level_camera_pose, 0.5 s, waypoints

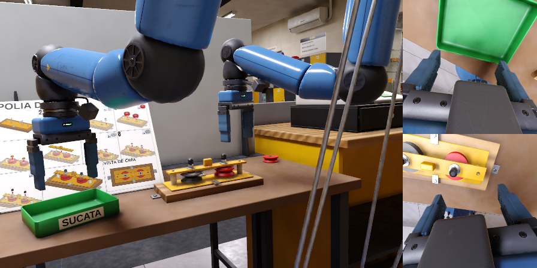R 94 104 814, 0 100 0, 71 0 71, 89. L -278 143 584, 0 100 0, 68 0 73, 94. Base. Camera 245, -1 12 99, 100 5 0
R524526453500600500571500571089 L431536396500600500568500573094 B500500500

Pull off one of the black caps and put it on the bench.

R514530453500600501591500541029 L430536396
